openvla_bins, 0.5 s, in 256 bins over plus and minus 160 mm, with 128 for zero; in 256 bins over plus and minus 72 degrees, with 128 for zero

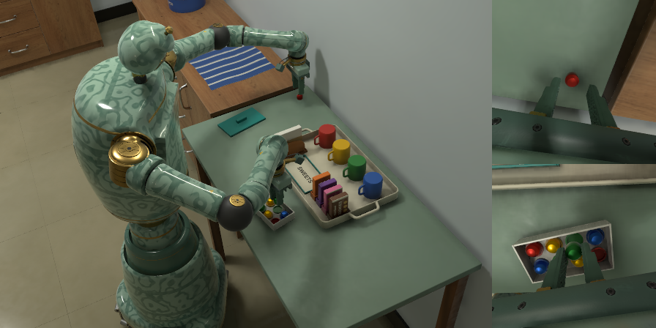R 96 109 1729, 10 74 67, 58 51 -64, 23. L 206 -297 2165, 10 73 67, -38 -60 71, 40. Base. Camera 2110, -10 -73 -67

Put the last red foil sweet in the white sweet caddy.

128 141 139 128 128 128 48 131 139 138 128 128 128 78 128 128 128
